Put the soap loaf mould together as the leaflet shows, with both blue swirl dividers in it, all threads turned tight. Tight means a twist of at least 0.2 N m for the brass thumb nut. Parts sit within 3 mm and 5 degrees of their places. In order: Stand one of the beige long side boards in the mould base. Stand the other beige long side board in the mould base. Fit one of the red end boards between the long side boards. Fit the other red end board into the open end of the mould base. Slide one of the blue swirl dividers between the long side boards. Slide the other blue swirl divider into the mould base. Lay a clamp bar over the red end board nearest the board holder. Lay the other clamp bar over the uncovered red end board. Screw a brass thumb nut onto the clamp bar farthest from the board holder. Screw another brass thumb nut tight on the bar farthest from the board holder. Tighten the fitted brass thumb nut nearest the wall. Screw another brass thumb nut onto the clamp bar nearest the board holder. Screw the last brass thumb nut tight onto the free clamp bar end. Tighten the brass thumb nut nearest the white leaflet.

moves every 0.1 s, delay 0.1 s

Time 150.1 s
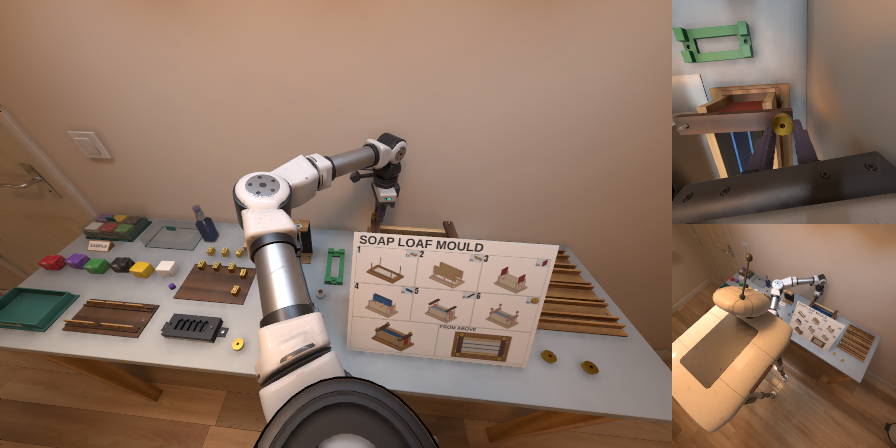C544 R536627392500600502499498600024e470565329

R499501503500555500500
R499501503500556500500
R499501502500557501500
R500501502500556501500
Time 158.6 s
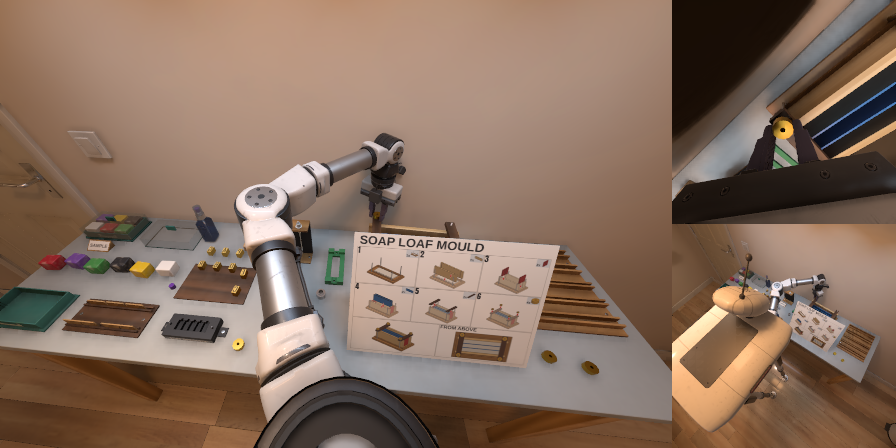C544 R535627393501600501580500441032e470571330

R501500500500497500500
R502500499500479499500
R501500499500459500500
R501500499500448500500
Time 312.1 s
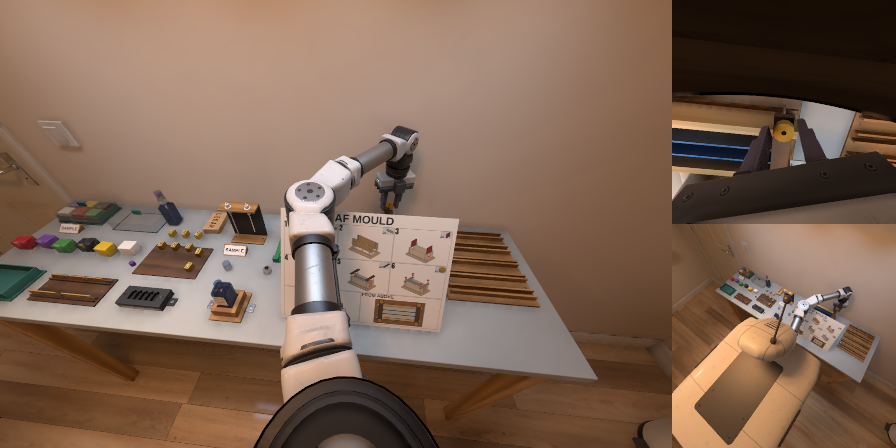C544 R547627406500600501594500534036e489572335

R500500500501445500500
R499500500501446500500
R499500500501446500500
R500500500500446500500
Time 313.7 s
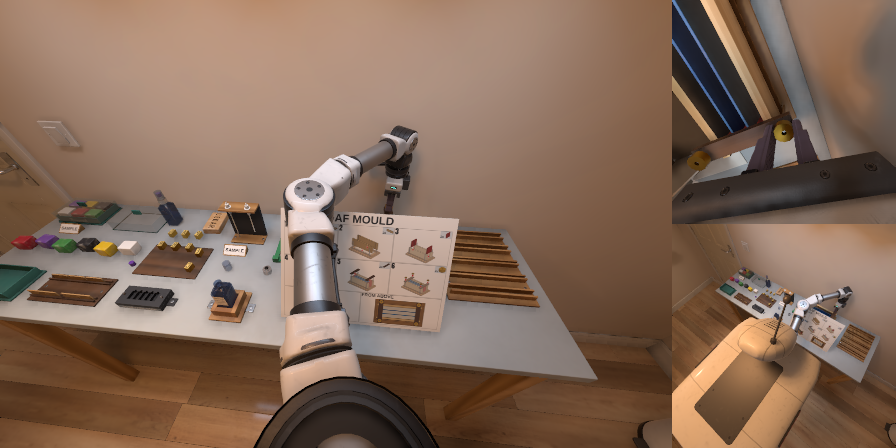C544 R547627406500600501534499594024e489571335

R500501499499555500500
R500501499499555501500
R500501499499555501500
R500501499499554501500
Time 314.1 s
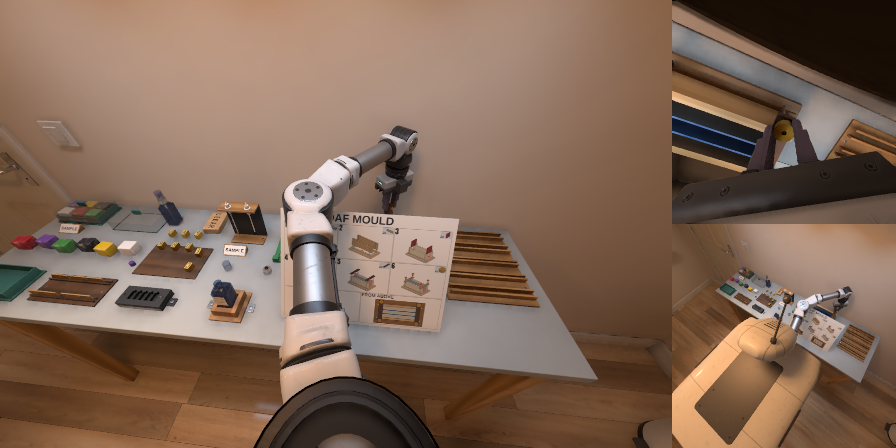C544 R547627406501600502591499542024e488572335

R500501499499554501500
R500501499499555501500
R500501499499551501512
R500501499499533501500
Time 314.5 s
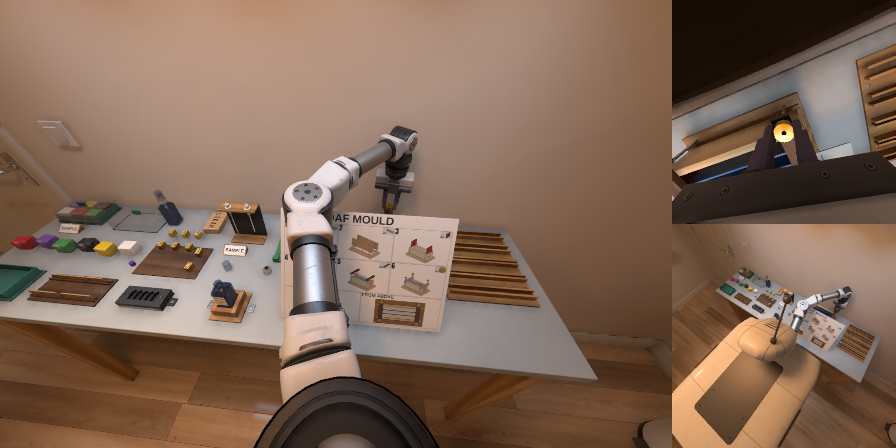C544 R547627406501600502597499475024e488572335

hold
hold
R500500500
R500499500500500501500
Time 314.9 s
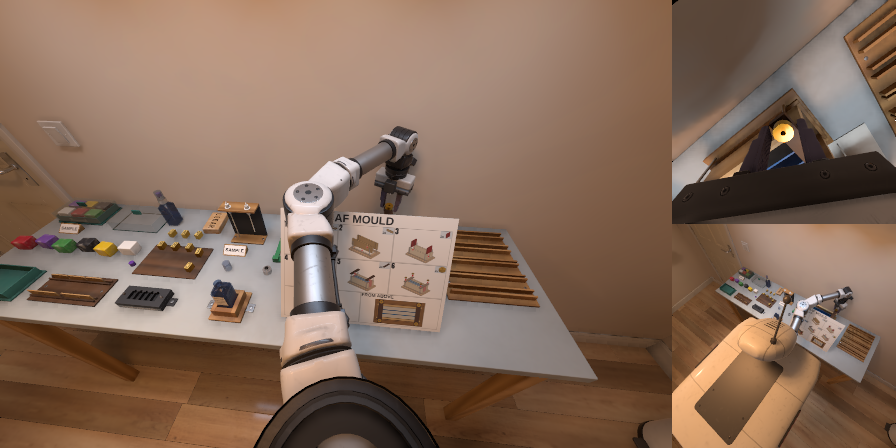C544 R547627405501600501586500448036e489573335

R500499500500497501500
R500500500500478500500
R500500501500458500500
R500500501500448500500
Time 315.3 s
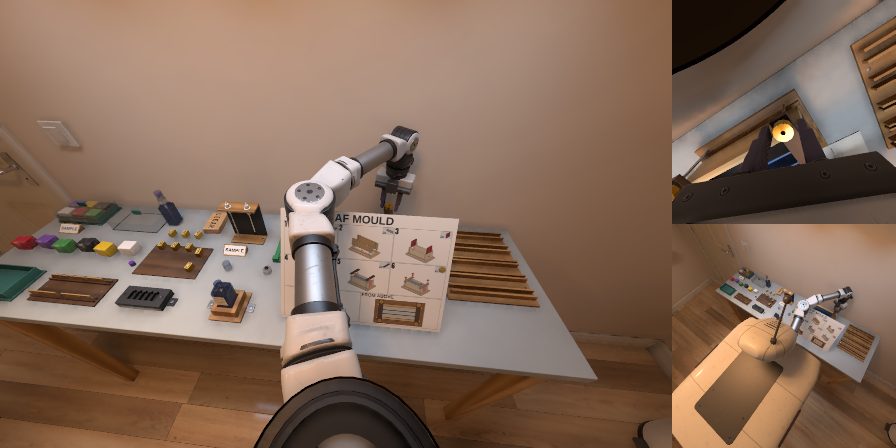C544 R547627405500600501594500467036e489572335

R500500500501446500500
R499500500501445500500
R499500500501445500500
R500500500500446500500
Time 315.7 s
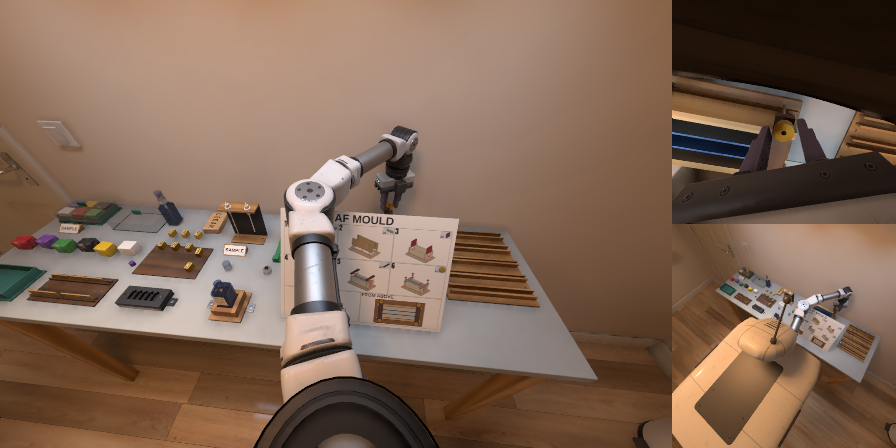C544 R547627406500600501590500543036e489572335

R500500500500446500500
R500500500501445500500e499501500
R500500500501445500500
R500500500501446500500
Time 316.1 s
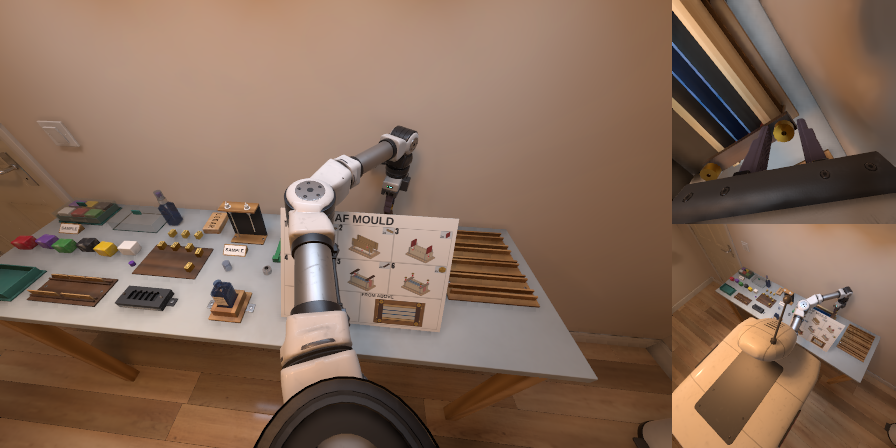C544 R547627406500600501533499594036e489571335

R500500500500449500464
R501500500500467500500
hold
hold
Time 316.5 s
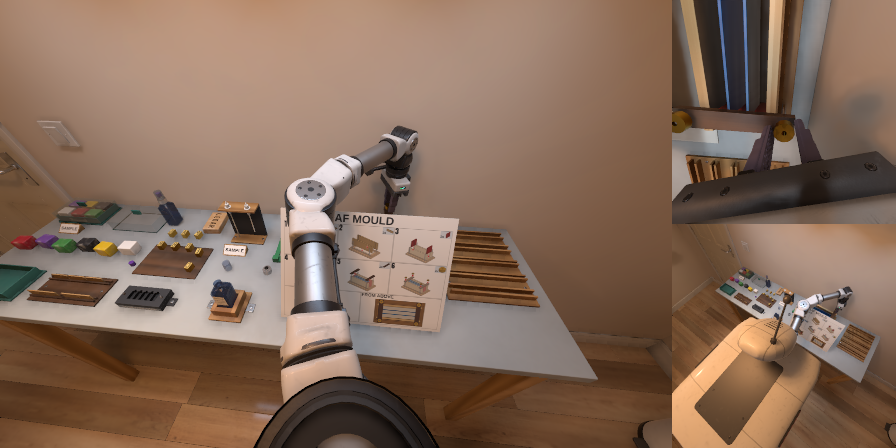C544 R547627406500600501476499597025e489571335

hold
hold
R500499500500504500500
R500500500500522500500
R500500500500541499500
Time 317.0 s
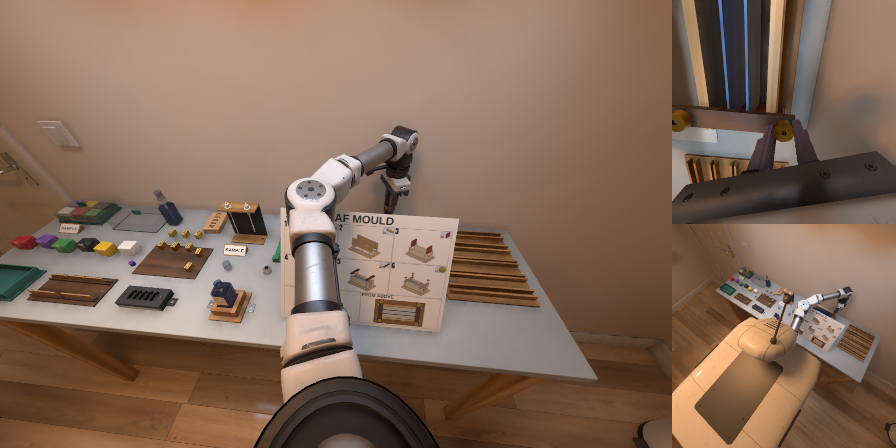C544 R547627406500600501478499597024e489571335

R500500500500552499500
R500500500500554500500
R500500500499555500500
R500500500499555500500
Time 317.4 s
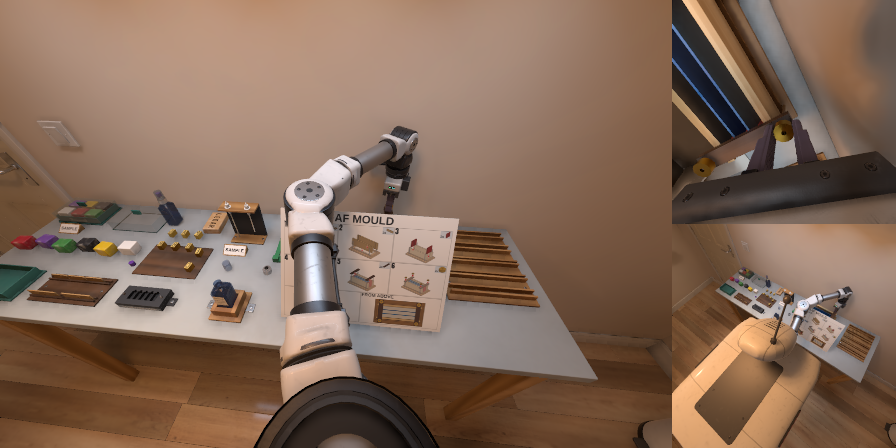C544 R547627406500600501543499590024e489572335

R500500500499554500500
R500500500499554500500
R500500500499555500500
R500500500499555501500
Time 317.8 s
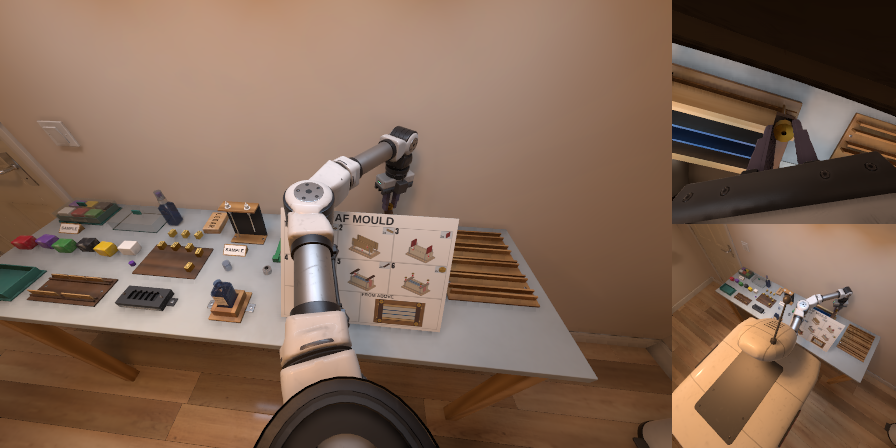C544 R547627406501600501594499534024e489572335

R500500500499554501500
R500500500499551501512
R500500500500533500500
R500500500500513500500
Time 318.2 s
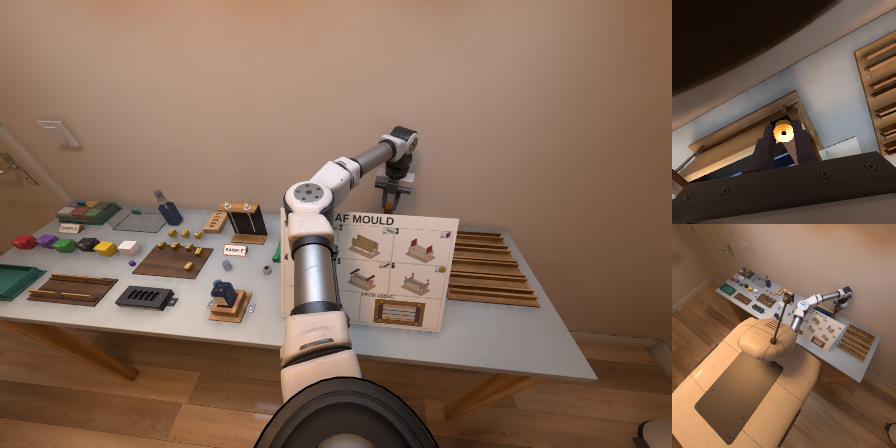C544 R547627405500600501591500459024e489573335

hold
hold
hold
R500500500500478501500
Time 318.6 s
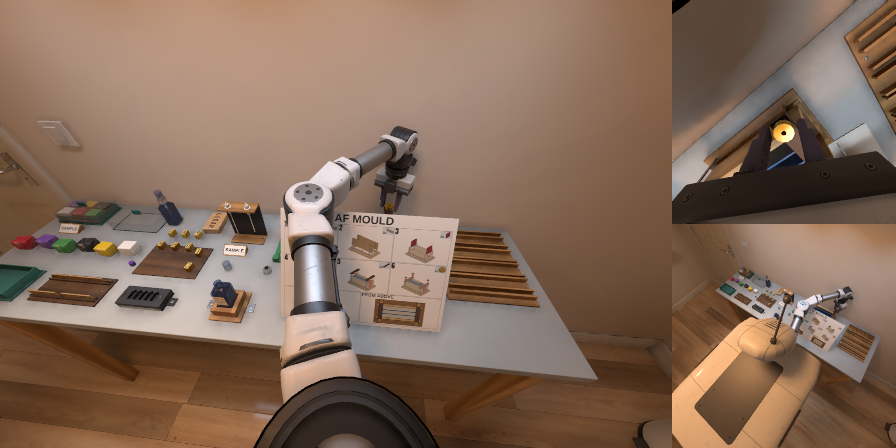C544 R547627405500600501586500448036e489573335

R500500500500456501500
R501500500500446500500
R500500500501446500500
R500500500501446500500
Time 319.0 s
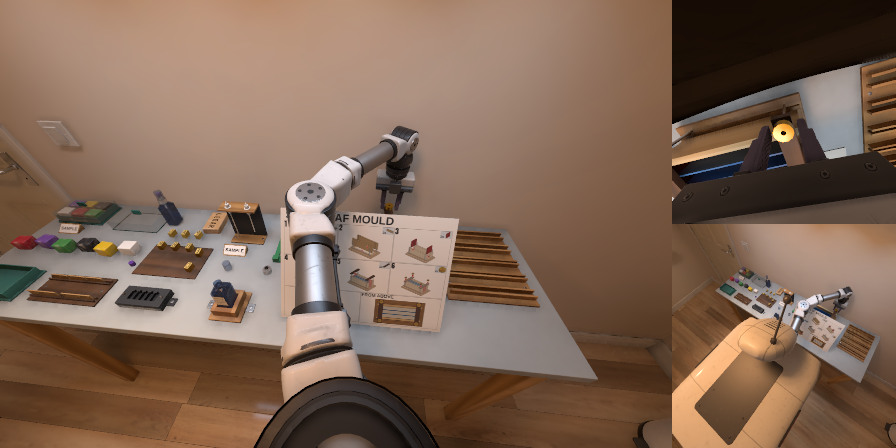C544 R547627405500600500600500495036e489572335

R500500500501445500500
R500500500500445500500
R500500500500446500500
R500500500501446500500
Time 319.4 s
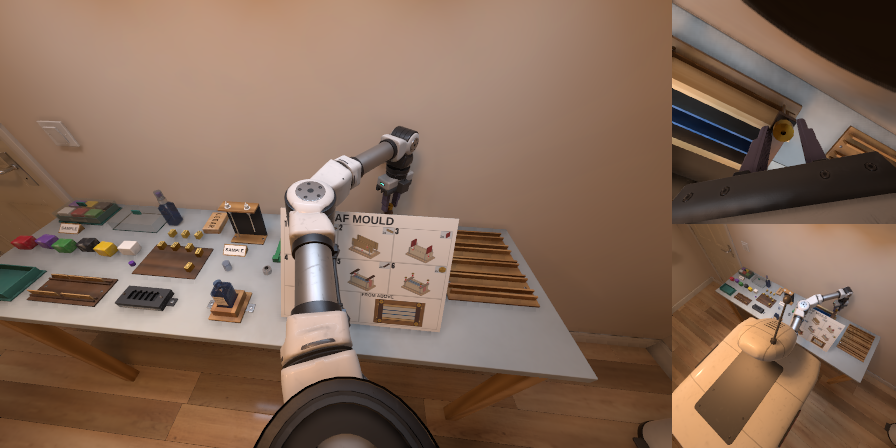C544 R547627405500600500574500567036e489572335

R500499500501445500500
R499499500501445499500
R500500500501449499464
R500500500500468500500
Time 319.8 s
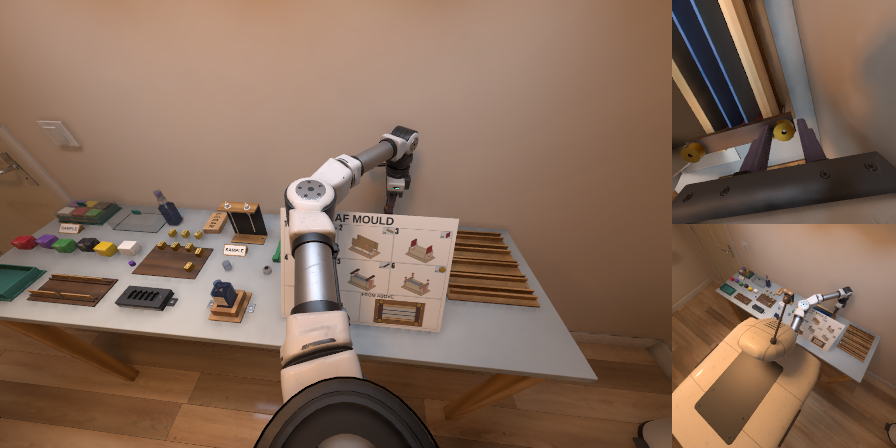C544 R547627405500600501504499600036e489571335

R501500500500488500500
R500500500500498500500
hold
hold
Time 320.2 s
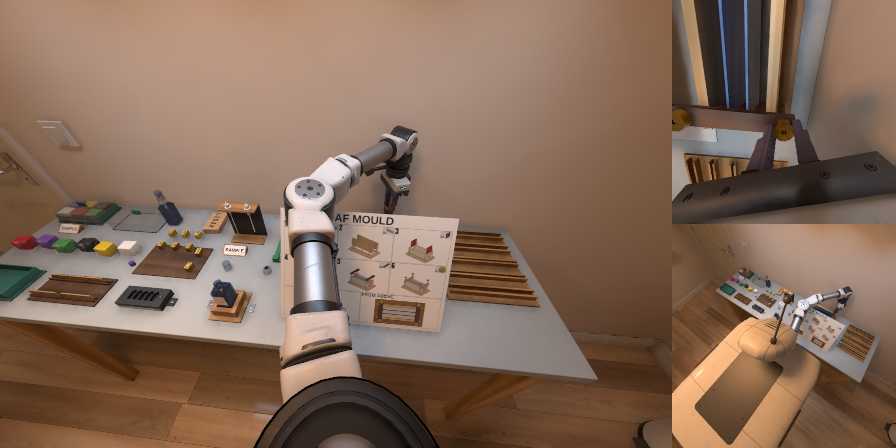C544 R547627406501600501476499597025e489570335

R500500500500504500500
R500500500500522500500
R500500500499542500500
R499500500499552500500
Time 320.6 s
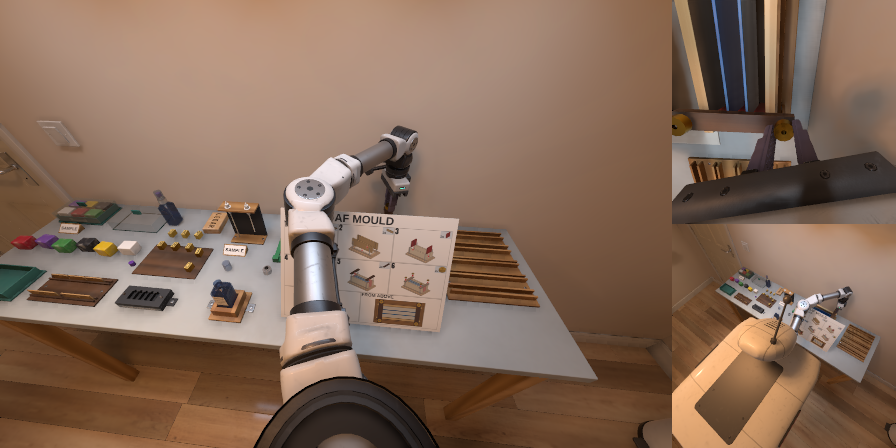C544 R547627406501600501488499599024e489571335

R499500500499554500500
R499500500499554501500
R500500500499554501500
R500500500499555501500
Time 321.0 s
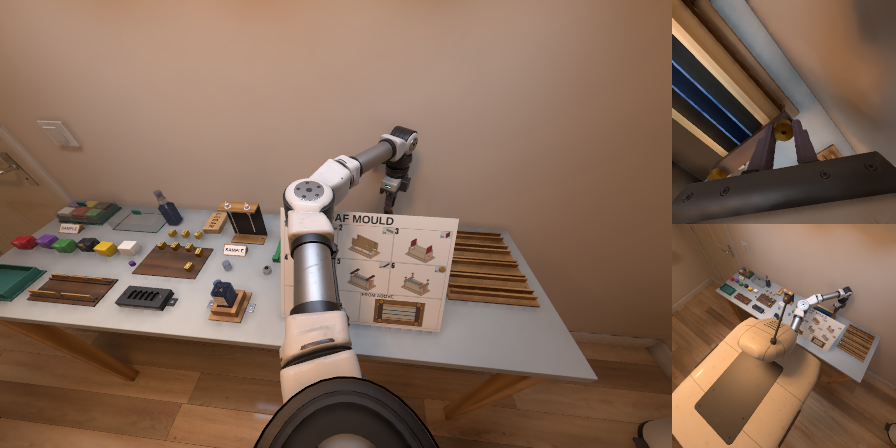C544 R547627405501600501552499586024e489571335

R500500500499555501500
R500500500499555501500
R500500501499554501500
R500500501499554501500
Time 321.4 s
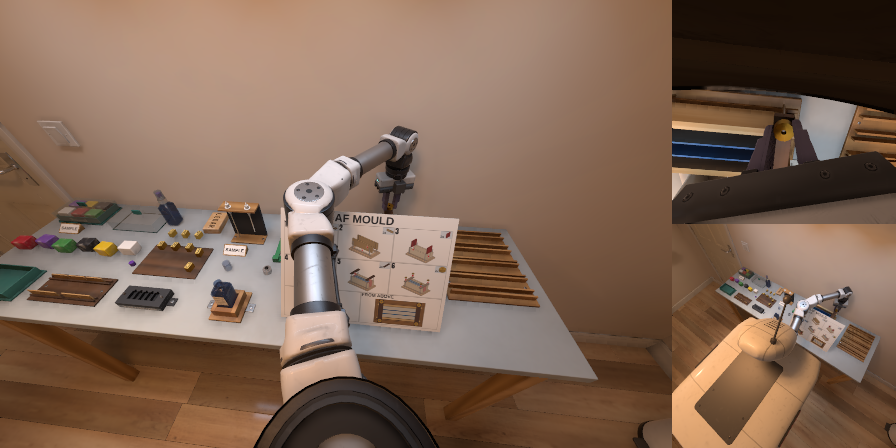C544 R547627405500600501597499524024e489572335

R500500501500551501512
R500500501500533500500
R501500501500513500500
R501501500
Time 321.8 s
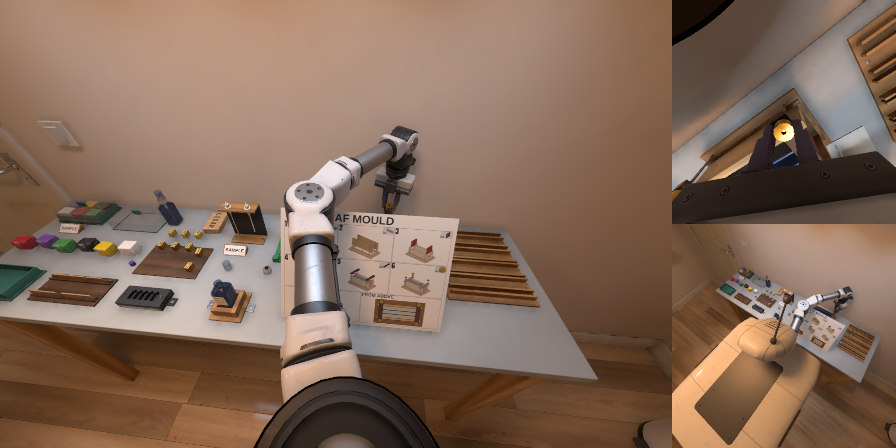C544 R547627405500600501588500452025e489573335

R500501500500496501500
R499500500500478500500
R500499500501458500500
R500500500501448500500
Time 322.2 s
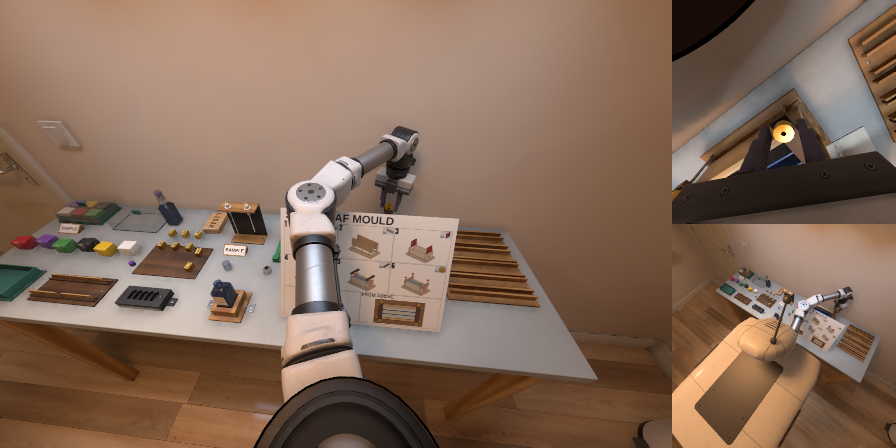C544 R547627406499600500588501453036e490573335

R500500500501446500500
R500500500500445500500
R500500500500445500500
R500500500501446500500e498502500
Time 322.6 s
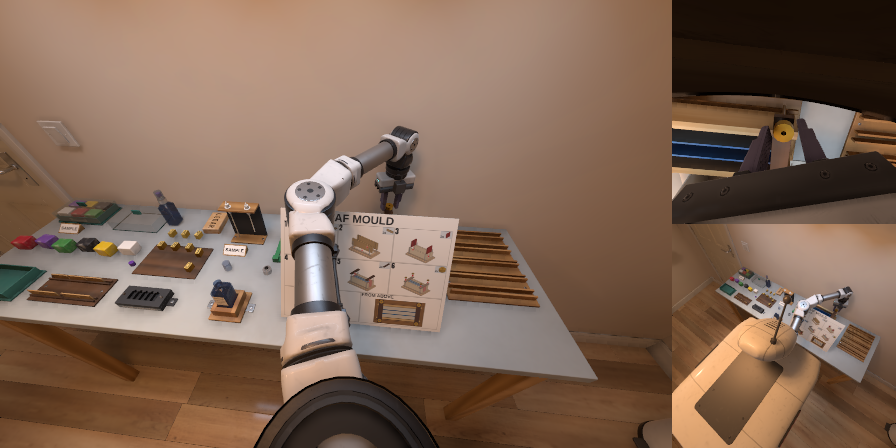C544 R547627406500600501594500534036e489572335

R500500500501446500500
R500500500500445500500
R500500500500445499500
R500500500501446500500
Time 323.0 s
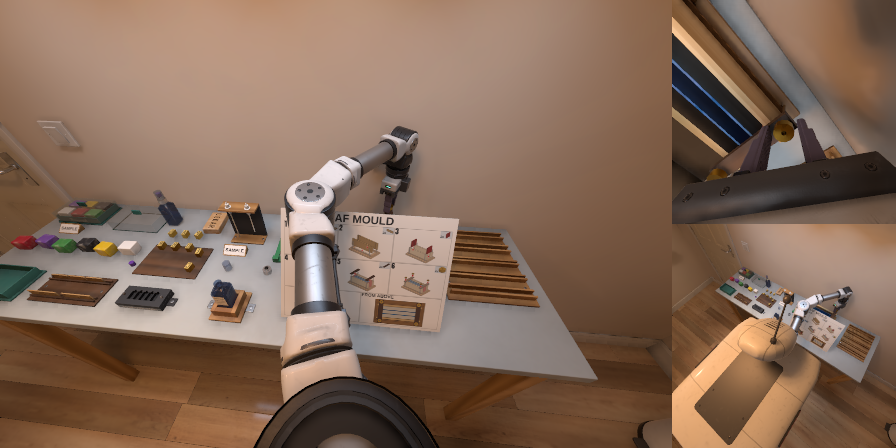C544 R547627406500600500543500590036e489572335

R499500500501449500464
R501500500501467500500
R500500500
hold
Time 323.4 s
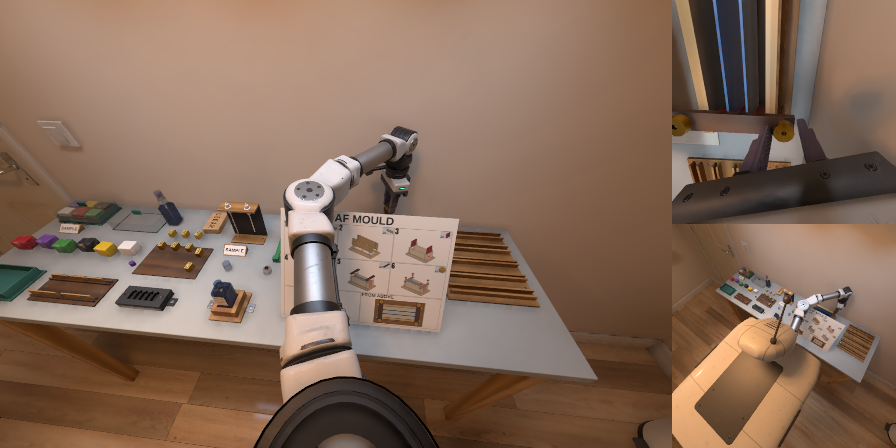C544 R547627406500600501477499597036e489571335

hold
hold
R500500500500504500500
R500500500499522500500
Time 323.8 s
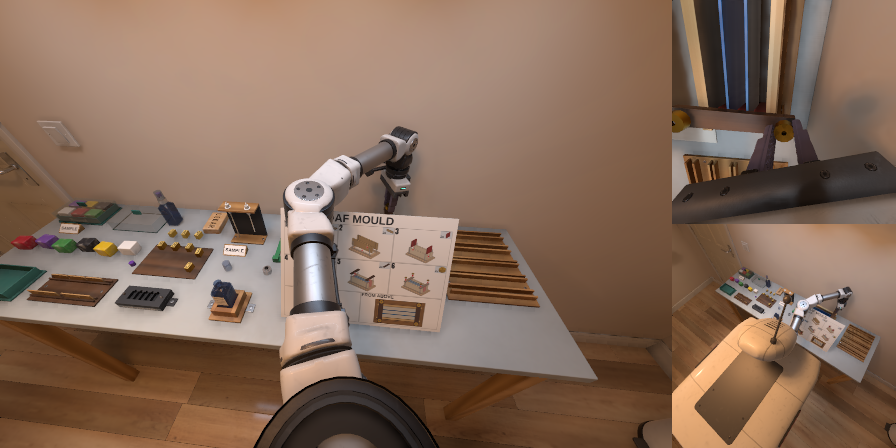C544 R547627406500600501476499597024e489571335

R500500500499541500500
R500500500499552500500
R500500500499554500500
R500500500499555500500
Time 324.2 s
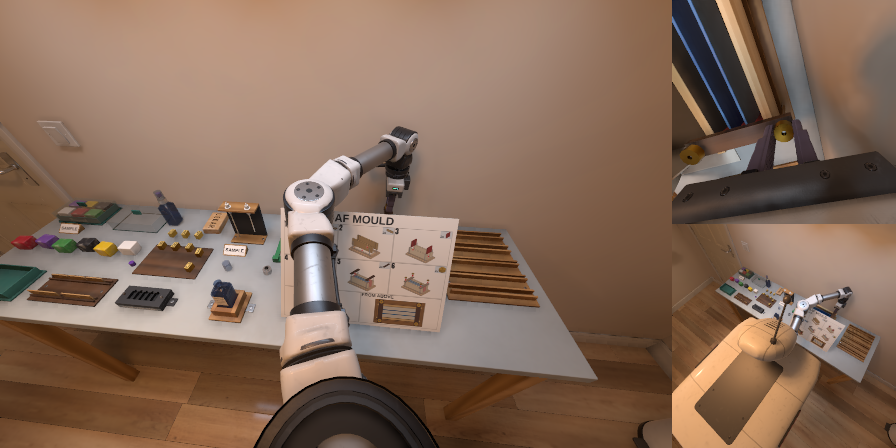C544 R547627406500600501525499597024e489572335

R500500500499555500500
R500500500499554501500
R500500500499554501500
R500500500499555501500
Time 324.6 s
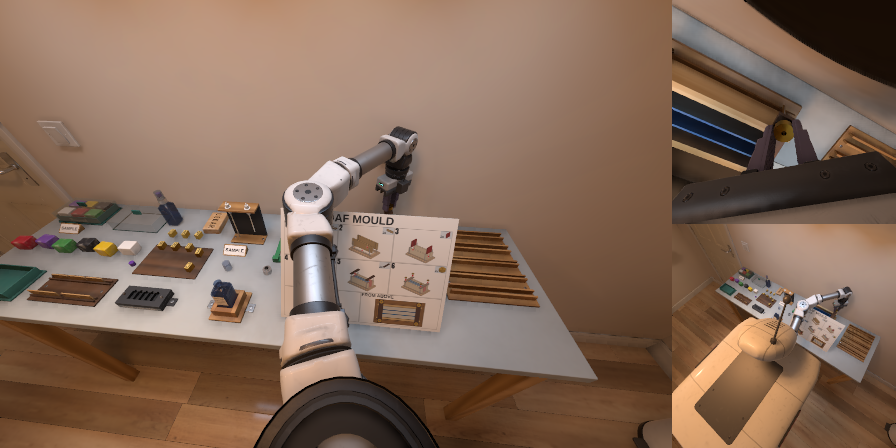C544 R547627406501600501586499551024e488572335

R500500500499555501500
R500500500499554501500
R500500500499551501512
R500500500499533501500
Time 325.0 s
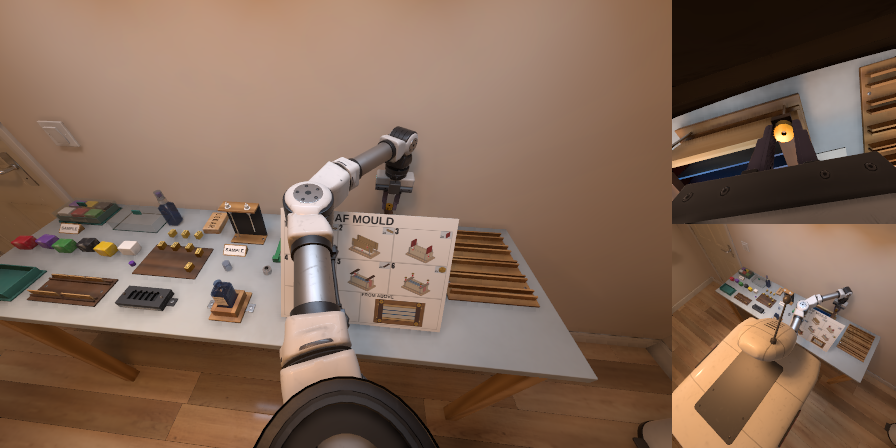C544 R547627406501600501597500475024e489573335

R500500500500513501500
hold
hold
hold
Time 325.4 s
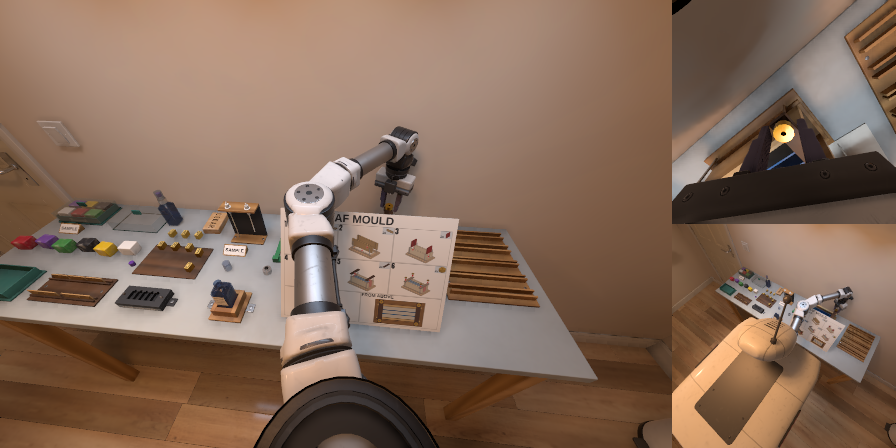C544 R547627406500600501585501448036e489573335

R500500500500478500500
R500500500500456500500
R500500500500446500500
R500500500500446500500
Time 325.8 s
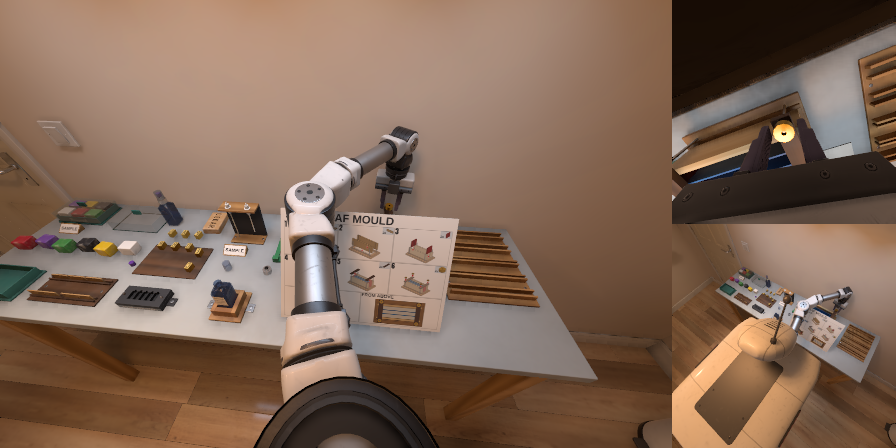C544 R547627406500600501599500486036e489573335

R500500500500446500500
R500500500501445500500
R500500500501445500500
R500500500501446500500
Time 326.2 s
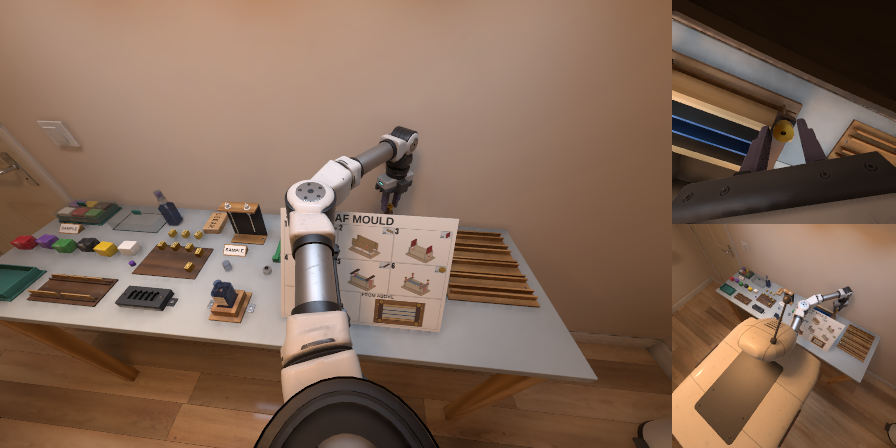C544 R547627406500600501580500560036e489572335

R500500500500446500500
R500500500500446500500
R500500500501445500500
R500499500501449500464
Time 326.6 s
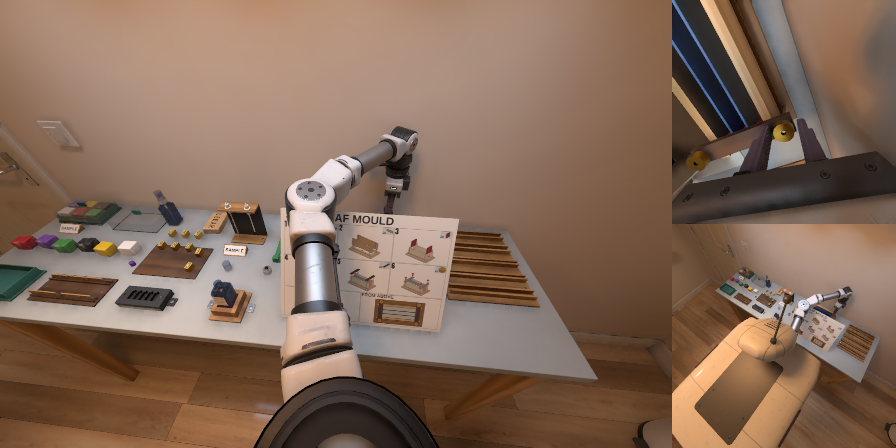C544 R547627406500600500515500599036e489571335

R500499500501467500500
hold
R500501500500498500500
hold
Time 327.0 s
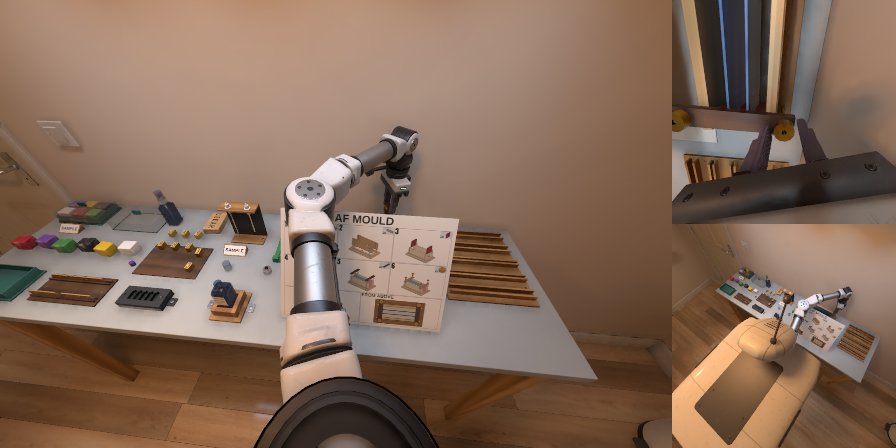C544 R547627406500600501476499597036e489571335

hold
hold
hold
hold
hold
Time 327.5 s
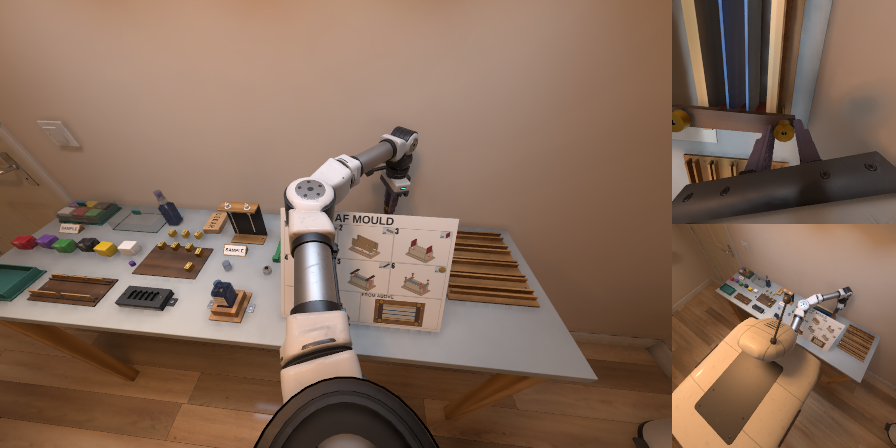C544 R547627406500600501476499597025e489571335

R500500500500504500500
R500500500500522500500
R500500500499542500500
R500500500499552500500
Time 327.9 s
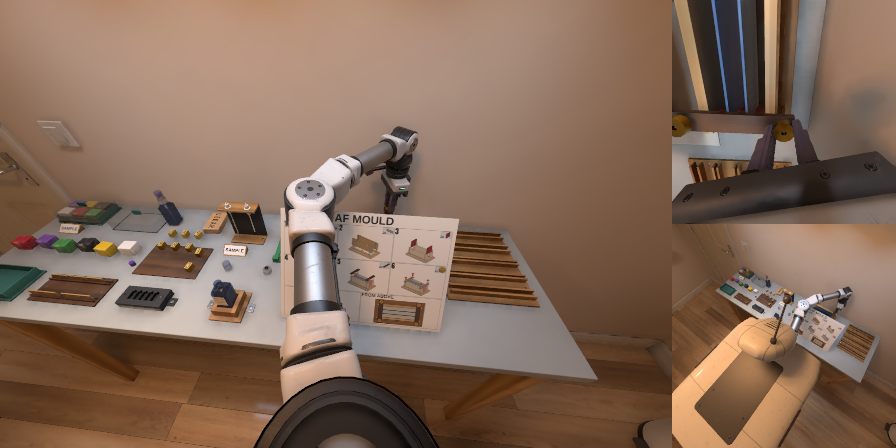C544 R547627406500600501488499599024e489571335

R500500500499554500500
R500500500499554500500
R500500500499554500500
R500500500499555500500
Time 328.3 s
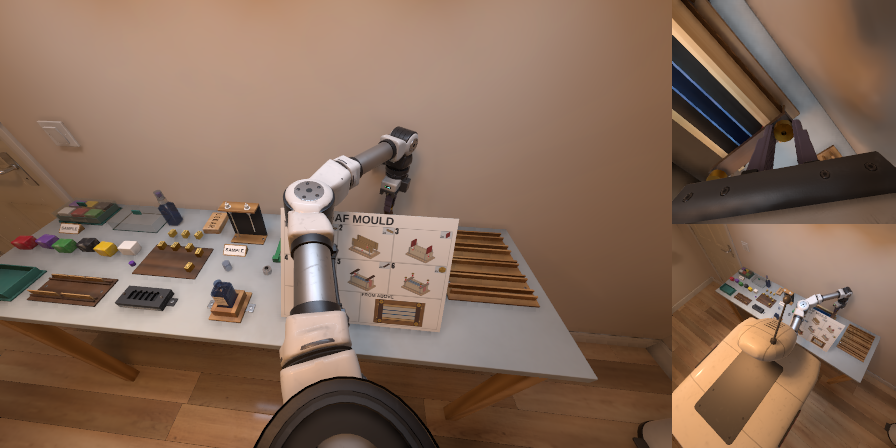C544 R547627406500600501552499585024e489572335

R500500500499555501500
R500500500499555501500
R500500500499554501500
R500500500499554501500
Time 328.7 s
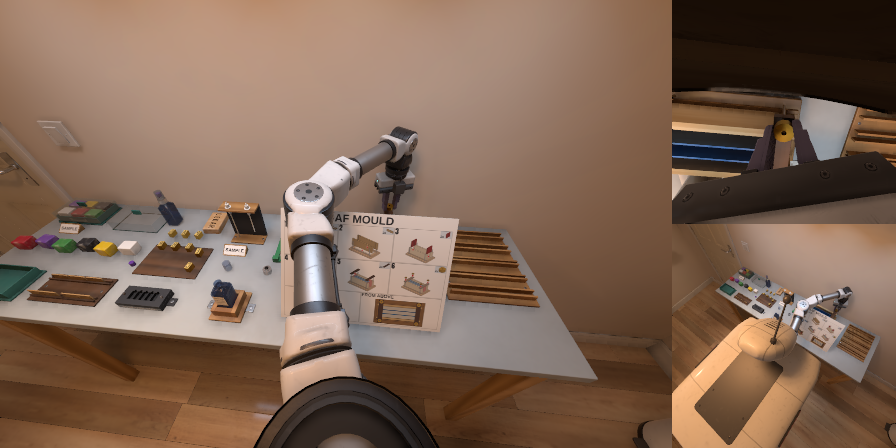C544 R547627405501600501597499524024e489572335

R500500500499551501512
R500500500499533501500
R500500500500513501500
hold
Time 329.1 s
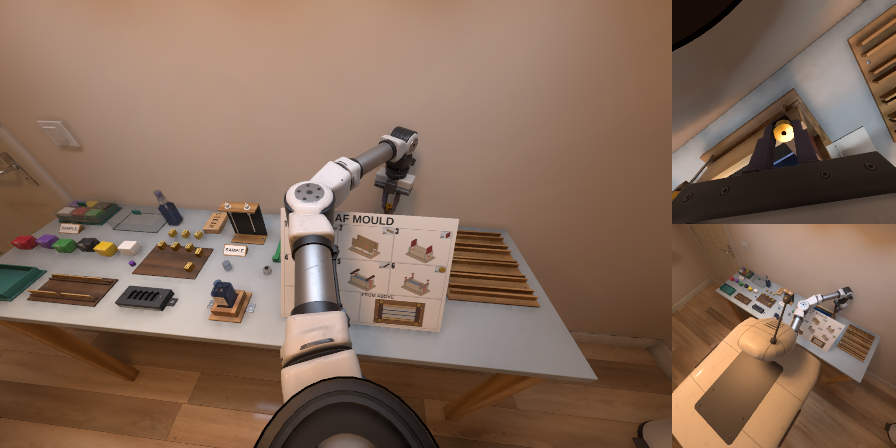C544 R547627405500600500587500450024e489573335

R500500500500496500500
R500500500500478500500
R500500500500458500500
R500500500500448500500
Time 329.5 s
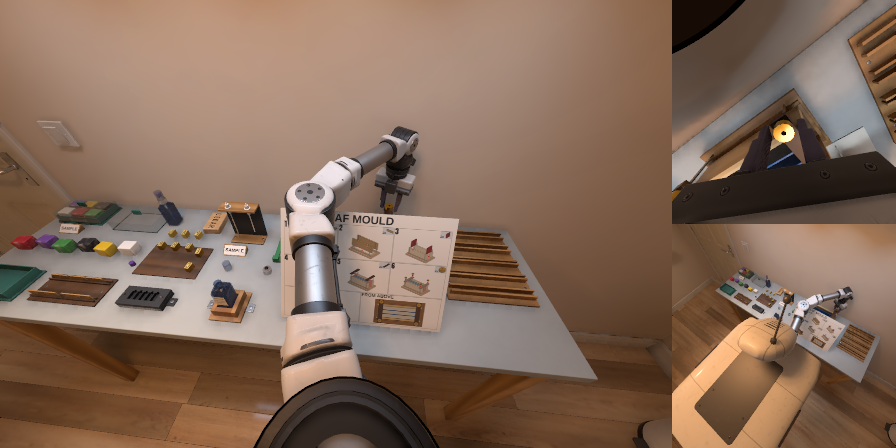C544 R547627405500600501591501459036e489573335

R500500500501446500500
R500500500501446500500
R500500500501445500500
R500500500500445500500e499502500
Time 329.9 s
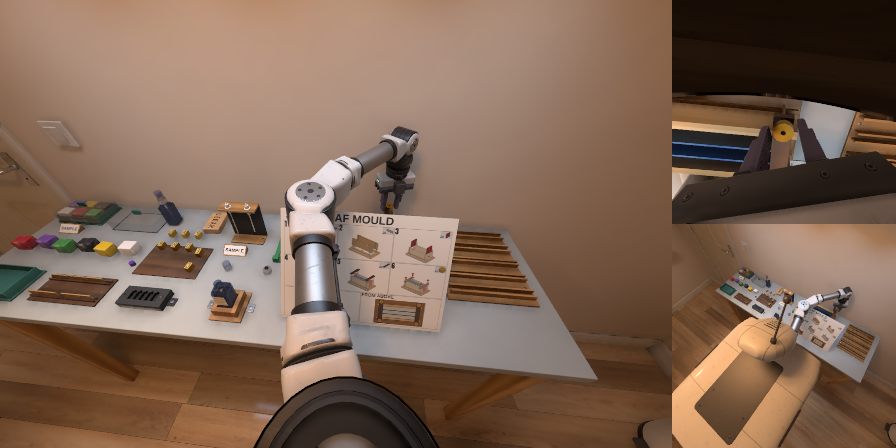C544 R547627405500600501594500533036e489572335

R500500500500446500500
R500500500501446500500
R500500500501445500500
R500500500501445500500
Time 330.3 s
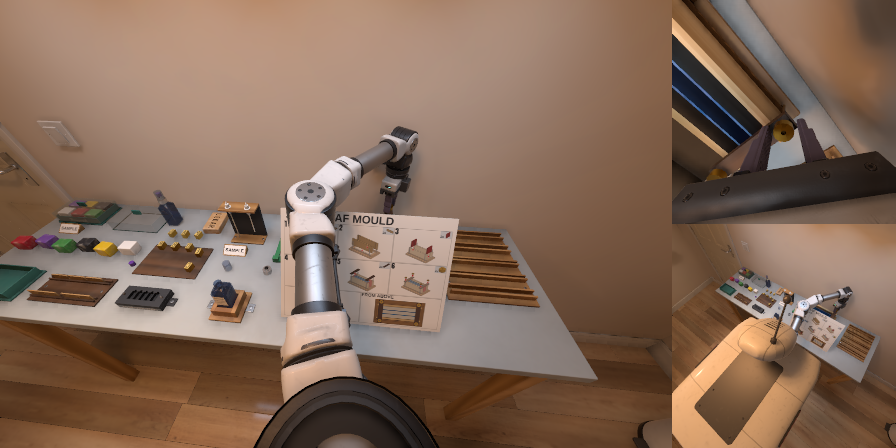C544 R547627405500600500552500586036e489572335

R500500500501449500464
R500500500500468500500
R500499500500487499500
hold
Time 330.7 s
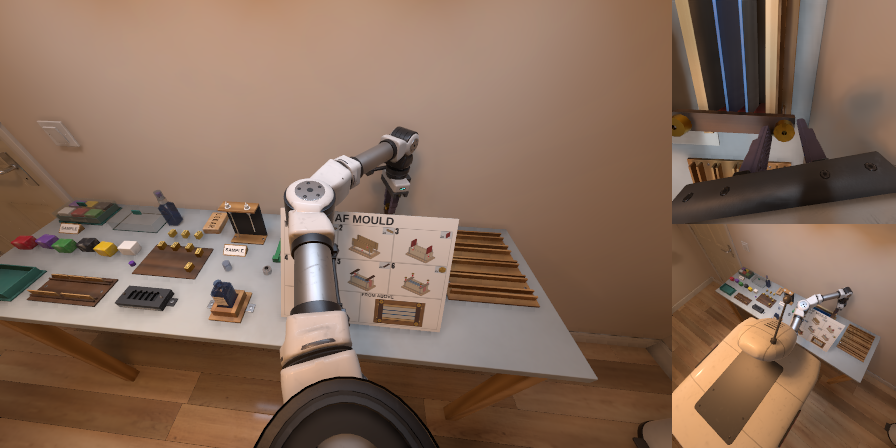C544 R547628405500600501478499598034e489571335

hold
hold
R500500500500504500500
R500500500500522500500
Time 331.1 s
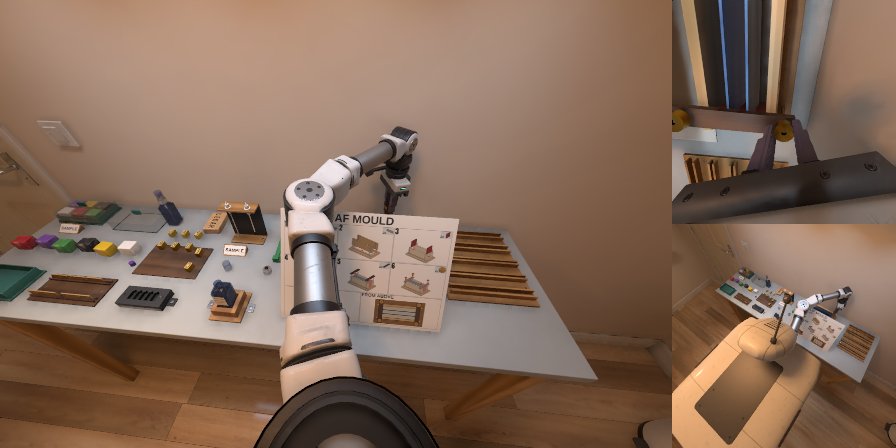C544 R547627405501600501476499597024e489571335

R500500500500542500500
R500500500499553500500
R500500500499554500500
R500500500499554500500
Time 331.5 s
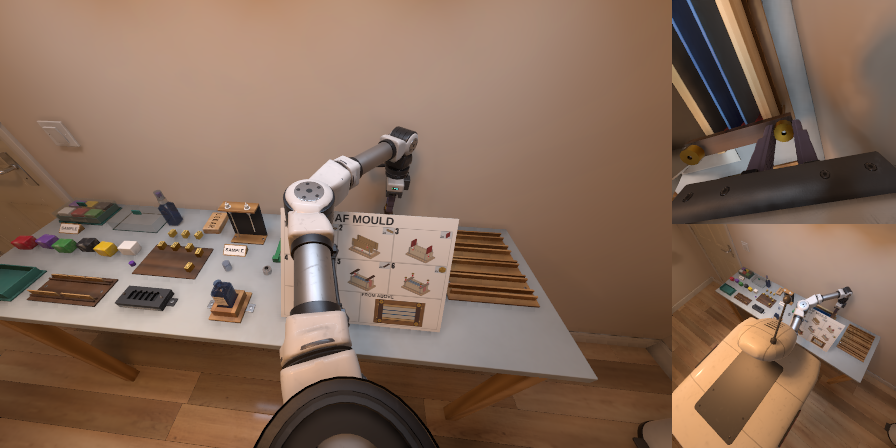C544 R547627406501600501525499597024e489572335

R500500500499555500500
R500500500499555501500
R500500500499554501500
R500500500499554501500
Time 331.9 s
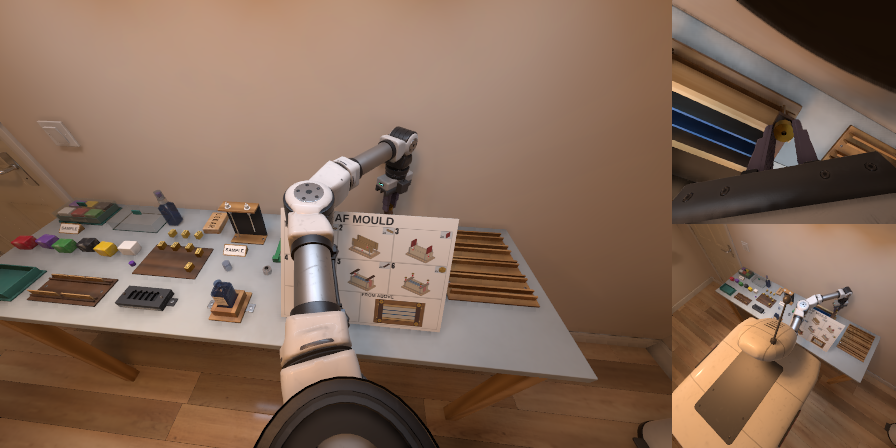C544 R547628406501600501586499551024e489573335

R500500500499555501500
R500500500499555501500
R500500500499551501512
R500500500500533500500
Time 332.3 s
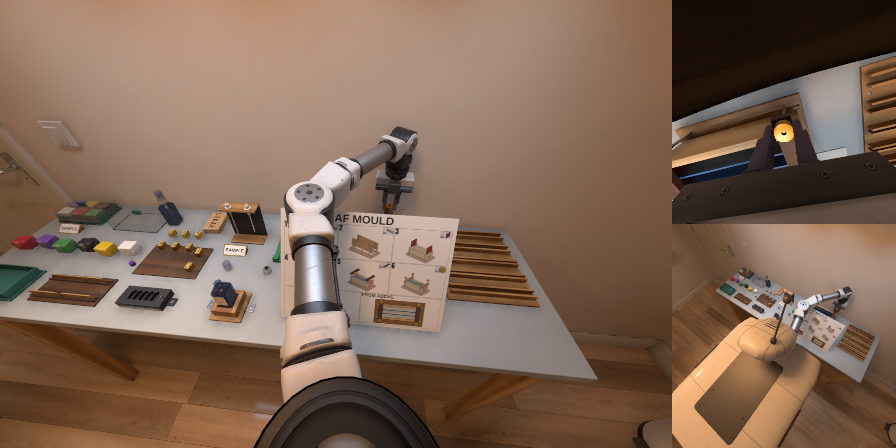C544 R547628405500600501599500485024e489573335

R500500500500513500500
hold
hold
R500500500
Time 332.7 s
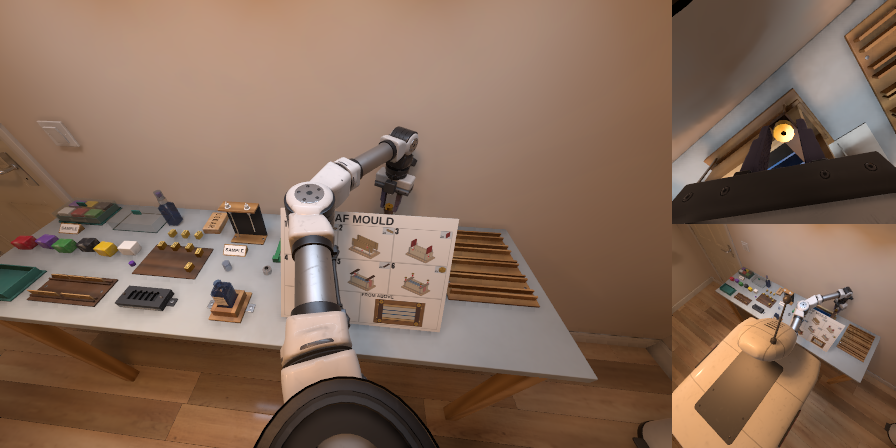C544 R547628405500600501585500448036e489573335

hold
hold
R500500500500478500500
R500500500500456500500
R500500500501446500500
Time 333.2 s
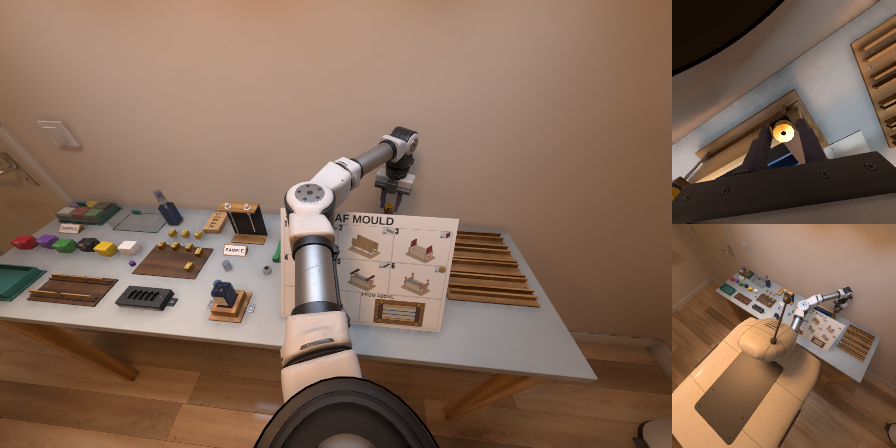C544 R547628405500600500594500467036e489573335

R500500500501446500500
R500500500500446500500
R500500500500446500500
R500500500500445500500
